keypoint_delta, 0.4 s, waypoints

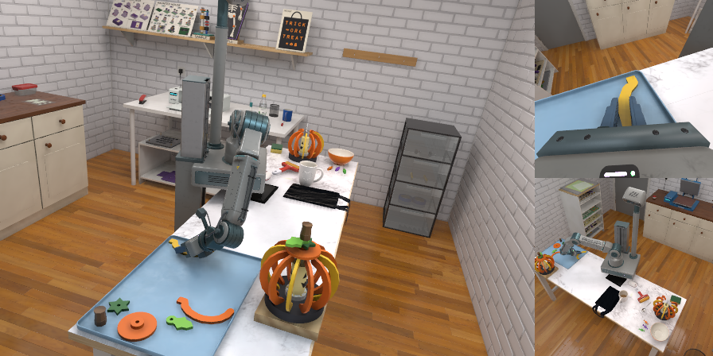R -200 719 1079, -68 57 45, 55 0 83, 19. Base. Camera 738, 4 38 92, 99 -11 0

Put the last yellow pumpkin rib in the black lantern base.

R503464511510501516489501485 B500500500
